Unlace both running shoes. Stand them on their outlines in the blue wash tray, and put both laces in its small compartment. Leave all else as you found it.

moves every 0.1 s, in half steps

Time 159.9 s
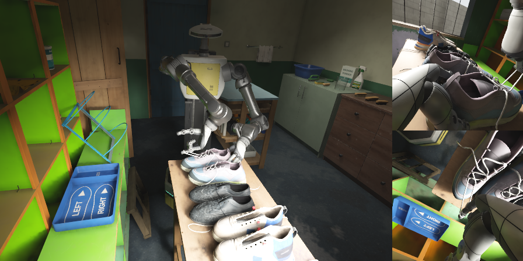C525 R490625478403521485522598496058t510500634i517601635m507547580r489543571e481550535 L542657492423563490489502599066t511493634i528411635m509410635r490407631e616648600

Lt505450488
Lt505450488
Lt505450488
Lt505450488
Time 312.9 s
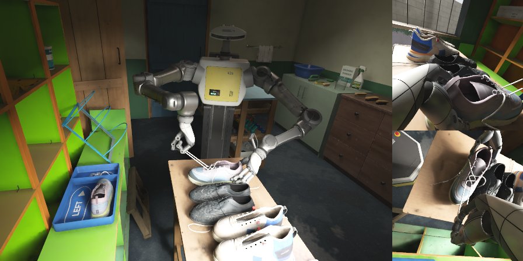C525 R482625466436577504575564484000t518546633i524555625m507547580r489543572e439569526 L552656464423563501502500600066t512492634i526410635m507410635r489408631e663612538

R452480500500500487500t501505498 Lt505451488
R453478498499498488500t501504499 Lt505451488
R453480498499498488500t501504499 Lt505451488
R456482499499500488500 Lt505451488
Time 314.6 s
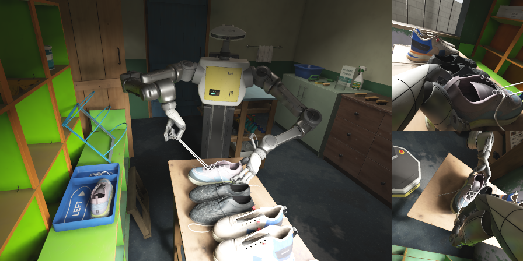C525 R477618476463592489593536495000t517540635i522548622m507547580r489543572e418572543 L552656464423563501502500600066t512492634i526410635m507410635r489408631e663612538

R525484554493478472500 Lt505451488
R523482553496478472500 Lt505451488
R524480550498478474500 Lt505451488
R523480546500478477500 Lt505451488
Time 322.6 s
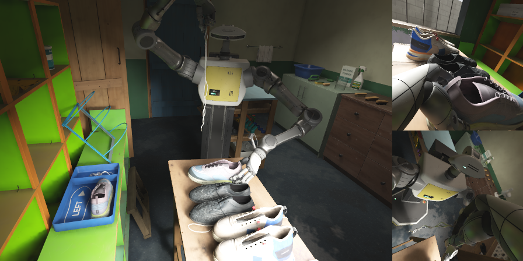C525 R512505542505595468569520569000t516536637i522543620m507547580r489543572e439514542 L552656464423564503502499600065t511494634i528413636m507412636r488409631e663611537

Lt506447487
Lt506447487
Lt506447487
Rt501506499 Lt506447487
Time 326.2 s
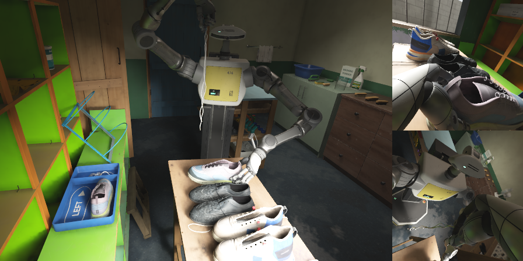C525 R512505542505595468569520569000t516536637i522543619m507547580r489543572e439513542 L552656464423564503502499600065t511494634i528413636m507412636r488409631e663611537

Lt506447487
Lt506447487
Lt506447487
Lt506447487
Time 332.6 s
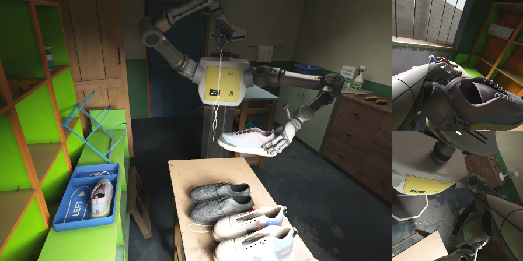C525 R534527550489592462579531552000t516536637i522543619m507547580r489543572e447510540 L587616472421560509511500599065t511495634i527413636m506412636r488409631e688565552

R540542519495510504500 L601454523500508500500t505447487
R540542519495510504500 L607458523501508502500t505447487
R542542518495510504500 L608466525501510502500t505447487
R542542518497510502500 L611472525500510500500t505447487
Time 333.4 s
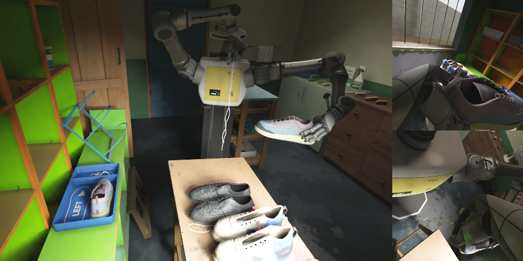C525 R550544556477589460584539538000t516536637i522543619m507547580r489543572e462503537 L631604482422560519524501597065t511495634i527413636m506412636r488409631e694540573

R524526514497506502500 L602480524502508499500t505447487
R519522511498506501500 L590482521502508499500t505447487
R515516509498506501500 L570484519t505447487
R511512507 L550488512501504502500t505447487
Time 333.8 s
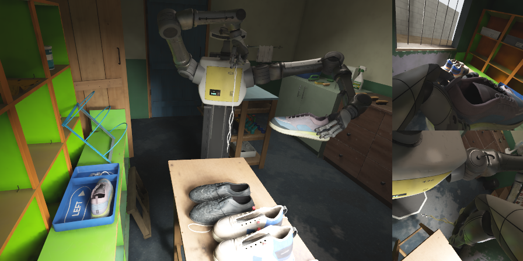C525 R555548557474588459585541534000t516536637i522543619m507547580r489543572e469501537 L648601486424561522528500596065t511495634i527413636m506412636r488409631e695540579

R505508506 L529492508t504447487
L511494504501502502500t504447487
Lt504447487
Lt504447487
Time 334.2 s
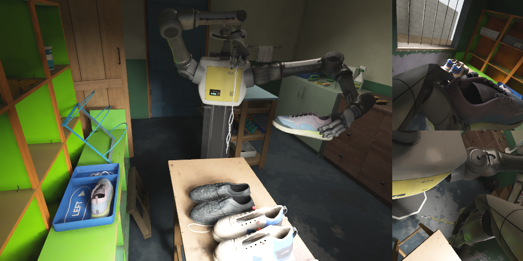C525 R555549558474588459585541534000t516536637i522543619m507547580r489543572e470500537 L651601486423560523529500596065t511495634i527413636m506412636r488409631e695540579

R498498504 Lt504447487
Lt504447487
Lt504447487
R496498505 L498496504t504447487
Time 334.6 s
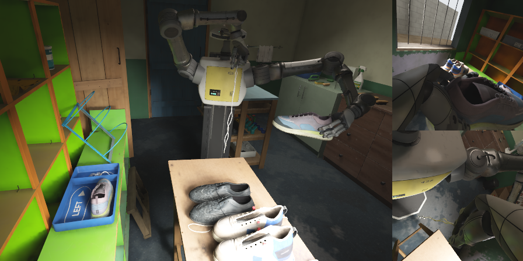C525 R555549558474588459585541534000t516536637i522543619m507547580r489543572e470500537 L651601487423560523529500596065t511495634i527413636m506412636r488409631e695540579

L495496504t504447487
R496498505 Lt504447487
Lt504447487
Lt504447487
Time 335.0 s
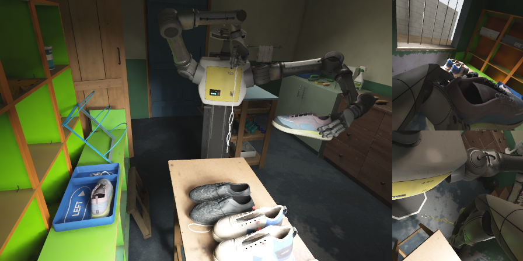C525 R555549558474588459585541534000t516536637i522543619m507547580r489543572e470500537 L651601487424560523529500596065t511495634i527413636m506412636r488409631e695540579

Lt504447487
Lt504447487 B501500496
Lt504447487 B503500490
Lt504447487 B505500482
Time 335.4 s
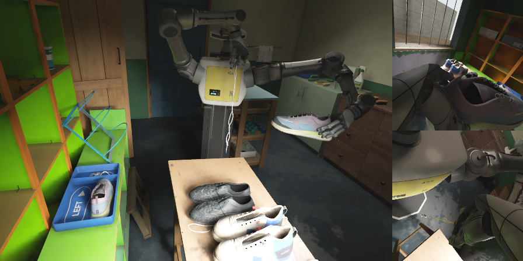C525 R554549558473588460585541532000t516536637i522543619m507547580r489543572e469500538 L648601484424560525531500595065t511495634i527413636m506412636r488409631e694540577

Lt504447487 B507500475
Lt504447487 B509499467
Lt504447487 B511499459
Lt504447487 B513499452
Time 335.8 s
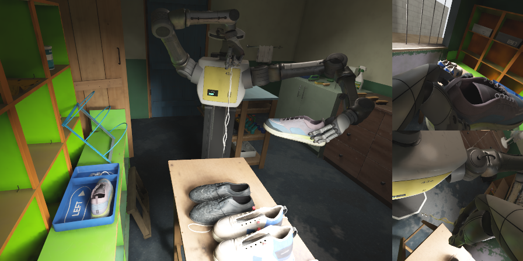C525 R546549553469588463588541523000t516536637i522543619m507547580r489543572e460500542 L632601471427560532540500591065t511495634i527413636m506412636r488409631e689540560

Lt504447487 B515499446
Lt504447487 B516499441
R497498502 Lt504447487 B518499435
Lt503447487 B519498429
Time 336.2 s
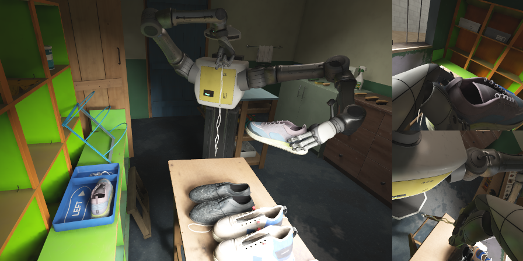C525 R532549548463588469591541508000t516536637i522543619m507547580r489543572e446500551 L602601451434560545556500583065t511495634i527413636m506412636r488409631e674540530

Lt503447487 B520498425
Lt503447487 B521498421
Lt503447487 B522498418
Lt503447487 B523497416
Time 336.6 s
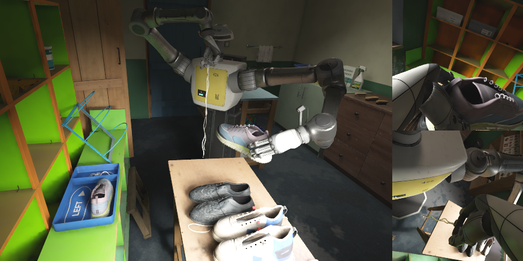C525 R512549545457588478590541487000t516536637i522543619m507547580r489543572e430500568 L559601435446560559574500568065t511495634i527413636m506412636r488409631e648540496

Lt503447487 B524497414
Lt503447487 B524497413
Lt503447487 B524498412
Lt503447487 B524498412
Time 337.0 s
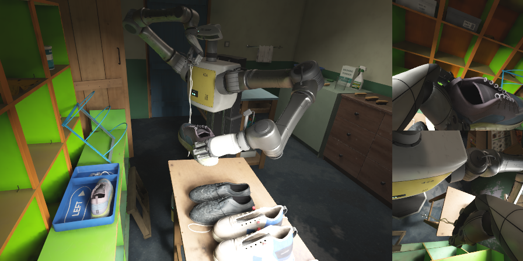C525 R490549547453588490584541464000t516536637i522543619m507547580r489543572e416500590 L508601428462560571588500547065t511495634i527413636m506412636r488409631e610540466

Lt503447487i496528494 B523498414
Lt503447487 B523497416
Lt503447487 B522497418
Lt503447487 B522498420
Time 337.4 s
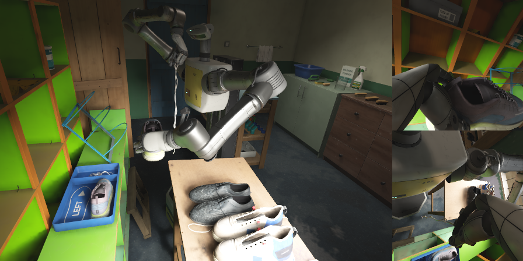C525 R471549554452588501573541445000t516536637i522543619m507547580r489543572e409500613 L459601435481560578597500524066t511494634i526413636m506412636r488409631e566540446

Lt503447487m501518496 B521498424
Lt503447487 B520498428
Lt503447487 B518498433
Lt503447487 B516499439
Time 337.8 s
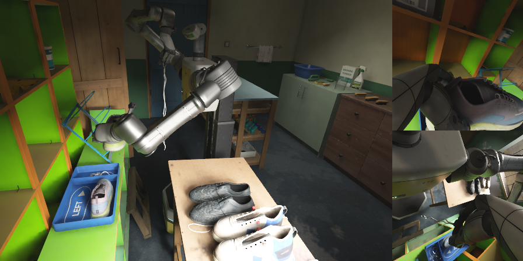C525 R456549563453588511560541431000t516536637i522543619m507547580r489543572e408500635 L420601449497560580600500504066t511494634i527413636m506412636r488409631e526540438

Lt503447487 B515499445
Lt502447487 B513499451
Lt502447487 B511499458
Lt502447487 B509499465
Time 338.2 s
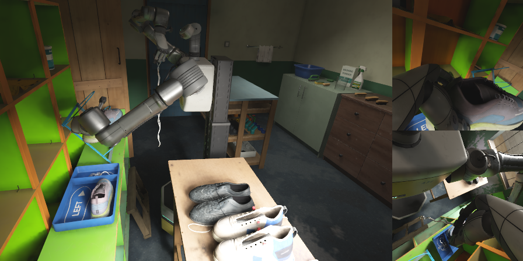C525 R447549571455588517550541424000t516536637i522543619m507547580r489543572e410500649 L397601463508560580600500491066t511494634i527413636m506412636r488409631e498540438

Lt502447487 B508500472
Lt502447487 B506500480
Lt502447487 B504500488
Lt502447487
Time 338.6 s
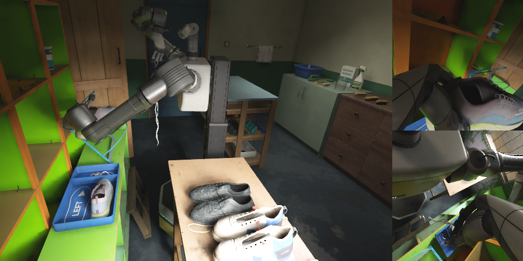C525 R444549574456588520546541421000t516536637i522543619m507547580r489543572e411500655 L388601469512560579599500485066t511494634i527413636m506412636r488409631e486540439

Lt502447487
Lt502447487
Lt502447487
Lt502447487
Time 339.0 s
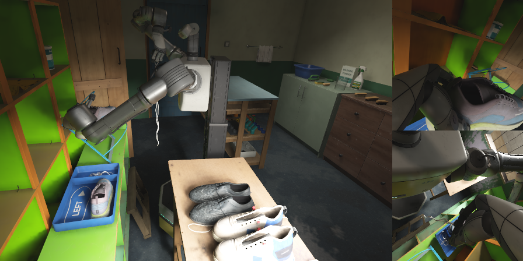C525 R445549574456588520546541421000t516536637i522543619m507547580r489543572e411500656 L388601469512560579599500486066t511494634i527413636m506412636r488409631e486540439

Lt502447487
Lt502447487
Lt502447487
Lt502447487i497528494
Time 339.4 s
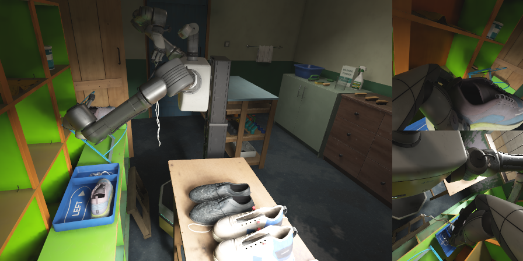C525 R444549574456588520546541421000t516536637i522543619m507547580r489543572e411500656 L388601469512560579599500486066t511494634i527413636m506412636r488409631e486540439

Lt502447487
Lt502447487
R494498499501498502500 L500502500t502447487
R480498490501494504500 L496512498500496500500t502447487
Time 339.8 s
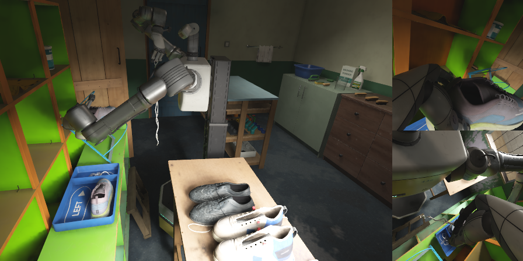C525 R443549574455587520547542422000t516536637i522543619m507547580r489543572e411500655 L388602469511560579599500486066t511494634i527413636m507412636r488409631e486540439

R463500478502488509500 L492524493502494499500t502447487
R444500467504482512500 L488536491502492499500t502447487
R427500458504476515500 L485548487502490499500t502447487
R415498452505470516500 L481560485500486500500t502447487
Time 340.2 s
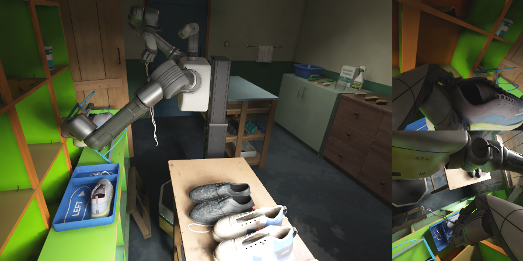C525 R430549565446583515554548430000t516536637i522543619m507547580r489543572e408503651 L384611466507560580600499492066t511494634i527413636m507412636r488409631e482542439

R408498450505468519500 L478568482500484500500t502447487
R405500450506468521500 L478572482500484500500t502447487
R405500447506468524500 L477574480500484500500t502447487
R405498447506468524500 L475574481500484500500t502447487
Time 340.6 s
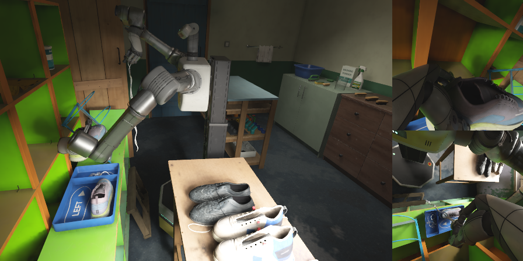C525 R409549553433574505561559446000t516536637i522543619m507547580r489543572e405508643 L379627461498560580600499504066t511494634i527413636m507412636r488409631e475547439

R405498447506466524500 L474574480500482500500t502447487
R404498448504466522500 L475576481500482500500t502447487
R402498449504468522500 L475576481499482498500t502447487
R402498449504468522500 L474574482499484498500t502447487
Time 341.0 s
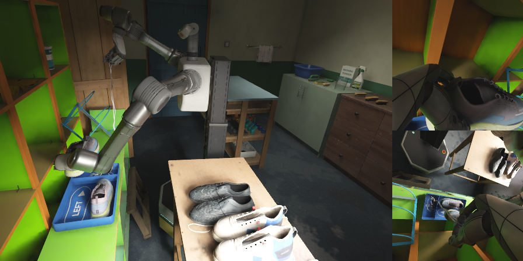C525 R388549541424564491562569463000t516536637i522543619m507547580r489543572e403513635 L373643456489560579599498515066t511494634i527413636m507412636r488409631e468556439

R404498448506466524500 L475572481500484500500t502447487
R404498448506466524500 L475568481500484500500t502447487
R409498452504470522500 L479562483500484500500t502447487
R418498457502474519500 L482552486500486500500t502447487
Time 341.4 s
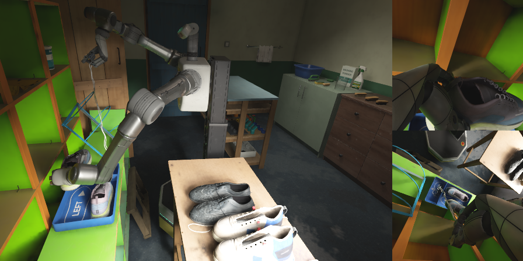C525 R367548530419554476559579480000t516536637i522543619m507547580r489543572e402517626 L367658452481560578597498526066t511494634i527413636m507412636r488409631e461567440

R433496466502478516500 L485540491500490500500t502447487
R450496475503482513500 L491528495500492500500t502447487
R471496485500488510500 L493516498t502447487m499518496
R488498494 Lt502447487
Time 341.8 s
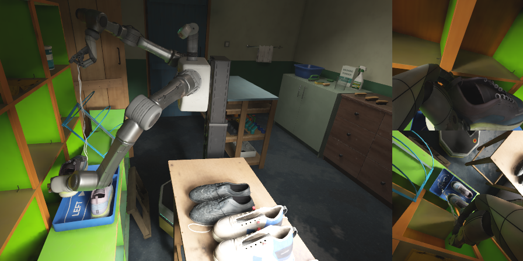C525 R358548524419549468555583488000t516536637i522543619m507547580r489543572e402520620 L365664450478560577595498530066t511494634i527413636m506412636r488409631e459573441

Lt502447487
R504496505 L502494503t502447487m500518496
Lt502447487
Lt502447487i497528494
